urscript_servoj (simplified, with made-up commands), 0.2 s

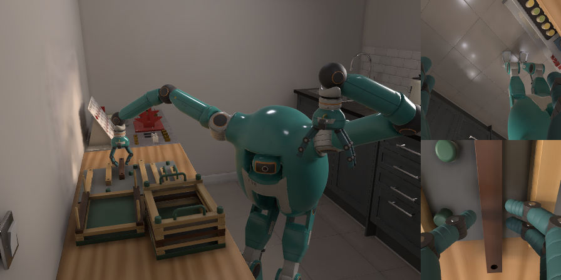R joints 73 122 -113 64 149 -58 -21, 165 -795 853, 2 -2 -100, 73 -69 3, 33, tips 0 -25 145, 12 24 146, -12 25 147. L joints 140 92 -77 103 -58 115 -41, 399 313 1169, 0 0 -100, 0 -100 0, 126, tips 0 75 145, 12 -74 147, -12 -74 147. Torso joints 411. Base. Camera 1411 587 1552, -79 -53 -31, -55 84 -2
right: servoj([1.2709, 2.1319, -1.9798, 1.1099, 2.5975, -1.0042, -0.3675])
right: rq_move(189)
right: set_thumb([0.000, -0.025, 0.145])
right: set_index([0.012, 0.024, 0.146])
right: set_middle([-0.012, 0.025, 0.147])
left: servoj([2.4406, 1.6025, -1.3389, 1.7965, -1.0107, 2.0078, -0.7160])
left: rq_move(0)
left: set_thumb([0.000, 0.075, 0.145])
left: set_index([0.012, -0.074, 0.147])
left: set_middle([-0.012, -0.074, 0.147])
set_torso([0.411])
set_base([0.000, 0.000, 0.0000])

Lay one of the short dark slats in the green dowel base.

right: servoj([1.2740, 2.1066, -2.0199, 1.1060, 2.6323, -0.9718, -0.3861])
right: rq_move(188)
right: set_middle([-0.012, 0.024, 0.147])
set_base([0.000, 0.000, 0.0005])
